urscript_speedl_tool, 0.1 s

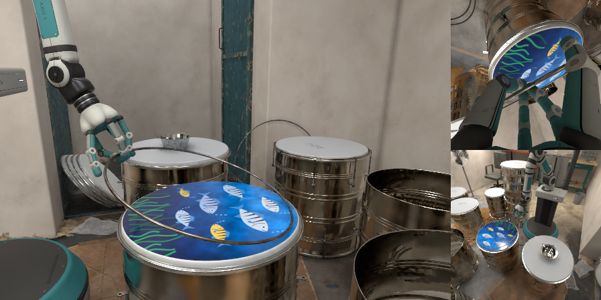R -265 217 781, 55 83 -9, 82 -56 -14, 0, tips 0 -11 144, 89 -29 145, 7 1 144, -6 1 144, -89 -29 145. Camera 899, 0 25 97, 100 0 0

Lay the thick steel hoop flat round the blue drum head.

speedl(in_tool([-0.002, -0.046, 0.090, -0.08, -0.02, -0.01]), a=5)
rq_move(252)
set_thumb([0.000, 0.011, -0.003])
set_index([0.055, -0.022, -0.020])
set_middle([-0.006, -0.015, -0.003])
set_ring([0.000, 0.000, 0.000])
set_little([-0.053, -0.022, -0.030])
